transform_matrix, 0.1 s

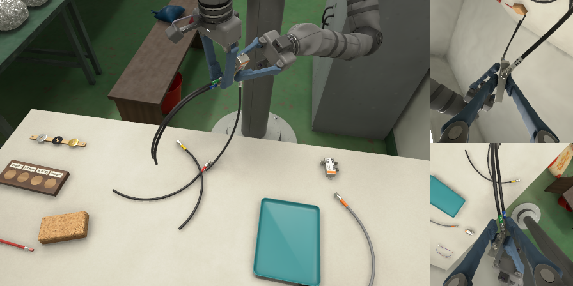R 666 -79 279, -5 3 -100, -66 -76 1, 21. L 637 -46 283, 75 -65 12, 63 65 -43, 16. Camera 1228 13 753, -61 -13 -78, -16 99 -4
right matrix: 0.754 -0.655 -0.047 0.666 -0.655 -0.755 0.033 -0.079 -0.057 0.006 -0.998 0.279; gripper: 0.021
left matrix: -0.203 0.631 0.749 0.637 -0.399 0.645 -0.651 -0.046 -0.894 -0.431 0.121 0.283; gripper: 0.016

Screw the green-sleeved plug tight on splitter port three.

right matrix: 0.754 -0.655 -0.046 0.666 -0.654 -0.755 0.034 -0.079 -0.057 0.004 -0.998 0.279
left matrix: -0.443 0.492 0.750 0.641 -0.640 0.413 -0.648 -0.042 -0.628 -0.767 0.132 0.280; gripper: 0.000
